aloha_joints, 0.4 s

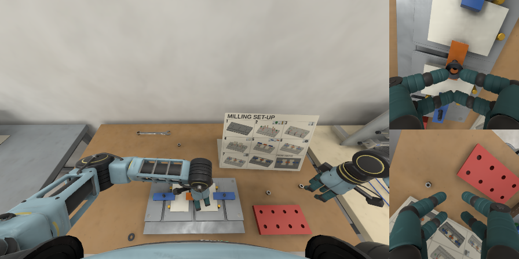R joints 103 117 -116 129 76 -83 -111, 271 -450 158, 0 0 -100, -57 82 0, 22, tips 19 -19 131, 19 19 131, -19 19 131, -19 -19 131. L joints 51 17 -89 115 -128 96 111, 273 -18 85, 0 1 -100, 97 26 0, 12, tips 19 14 108, 19 -14 109, -19 -6 108, -19 5 109. Torso joints 823. Base. Head 0 50. Camera 129 -3 669, 65 0 -76, 0 -100 0
[0.894, 0.292, -1.554, 2.009, -2.238, 1.678, 1.936, 0.11, 0.019, 0.014, 0.108, 0.019, -0.014, 0.109, -0.019, -0.006, 0.108, -0.019, 0.005, 0.109, 1.792, 2.050, -2.019, 2.246, 1.333, -1.443, -1.942, 0.20, 0.019, -0.019, 0.131, 0.019, 0.019, 0.131, -0.019, 0.019, 0.131, -0.019, -0.019, 0.131, 0.823, 0.000, 0.000, 0.000, -0.002, 0.868]

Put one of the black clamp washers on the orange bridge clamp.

[0.889, 0.294, -1.560, 2.005, -2.248, 1.666, 1.933, 0.00, 0.019, 0.011, 0.106, 0.019, -0.007, 0.104, -0.019, 0.000, 0.104, -0.019, 0.001, 0.105, 1.792, 2.050, -2.019, 2.244, 1.334, -1.442, -1.944, 0.20, 0.019, -0.019, 0.131, 0.019, 0.019, 0.131, -0.019, 0.019, 0.131, -0.019, -0.019, 0.131, 0.823, 0.000, 0.000, 0.000, 0.000, 0.868]
